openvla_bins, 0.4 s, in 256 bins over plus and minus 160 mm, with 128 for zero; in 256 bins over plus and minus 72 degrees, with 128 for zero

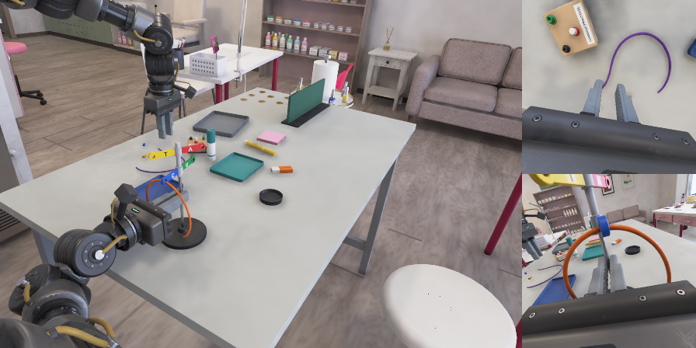R -163 45 726, 56 -38 73, 82 32 -47, 6. L -282 -122 1065, -5 87 50, -40 44 -81, 22. Base. Camera 508, 6 -87 -50

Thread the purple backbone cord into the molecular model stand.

128 128 128 128 128 128 0 128 136 132 128 129 128 43 128 128 128
